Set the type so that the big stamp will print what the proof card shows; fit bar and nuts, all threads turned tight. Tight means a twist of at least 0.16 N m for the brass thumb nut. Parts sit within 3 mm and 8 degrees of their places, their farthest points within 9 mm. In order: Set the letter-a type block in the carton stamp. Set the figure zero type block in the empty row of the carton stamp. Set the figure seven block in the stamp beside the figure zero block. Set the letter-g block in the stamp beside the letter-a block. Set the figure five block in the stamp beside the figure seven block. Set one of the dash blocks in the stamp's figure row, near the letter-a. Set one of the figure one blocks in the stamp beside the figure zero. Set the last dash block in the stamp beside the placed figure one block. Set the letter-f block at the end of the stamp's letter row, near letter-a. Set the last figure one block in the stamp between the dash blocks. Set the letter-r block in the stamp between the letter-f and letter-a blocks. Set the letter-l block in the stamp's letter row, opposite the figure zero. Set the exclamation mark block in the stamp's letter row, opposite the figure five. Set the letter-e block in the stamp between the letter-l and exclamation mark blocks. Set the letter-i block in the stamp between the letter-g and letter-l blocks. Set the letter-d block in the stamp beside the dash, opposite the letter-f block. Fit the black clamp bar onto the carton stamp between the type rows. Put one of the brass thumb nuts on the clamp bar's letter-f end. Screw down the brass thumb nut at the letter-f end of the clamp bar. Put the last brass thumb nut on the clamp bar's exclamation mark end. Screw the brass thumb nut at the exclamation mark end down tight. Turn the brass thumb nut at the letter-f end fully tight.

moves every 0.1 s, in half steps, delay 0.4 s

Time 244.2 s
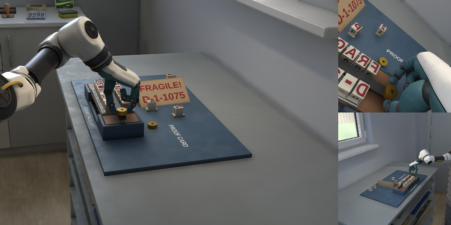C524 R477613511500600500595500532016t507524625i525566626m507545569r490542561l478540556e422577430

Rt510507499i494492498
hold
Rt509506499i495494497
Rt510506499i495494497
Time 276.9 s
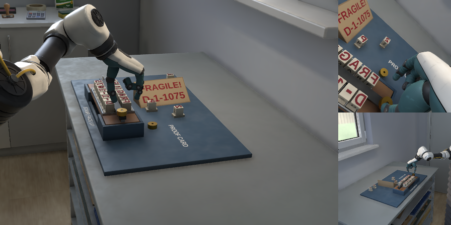C524 R479606518500600500588500547029t515516625i515577625m507544574r490540566l479539560e430573432

R528496513502430499500
R528498506500428500500
R525498503500432500500
R527496499500432500500
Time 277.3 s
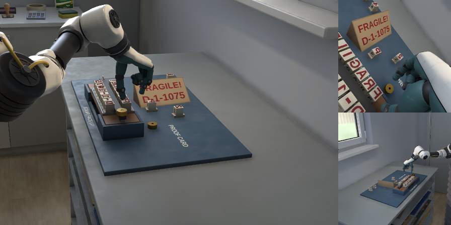C524 R483606524500600499571501571029t515516625i515577625m507544574r490540566l479539560e436568432

R526498497500434500500
R525504496501432502500
R523514497501434502500
R517528499501442502500
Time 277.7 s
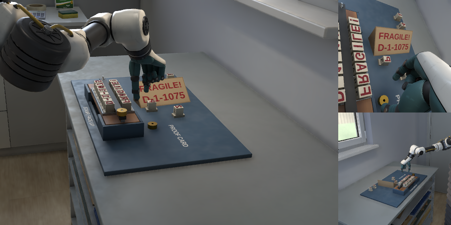C524 R489606525500600499530501595029t515516625i515577625m507544574r490540566l479539560e448552430

R508548501500462500500
R501558502500480500500
R499554498
R499536498
